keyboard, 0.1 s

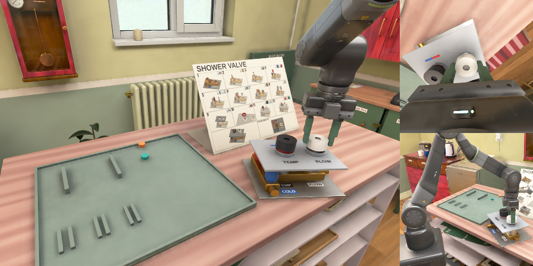R 323 295 567, 0 100 0, 98 0 -21, 50. Base. Camera 418, 1 45 89, 100 -3 0

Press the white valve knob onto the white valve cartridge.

> f3 x10
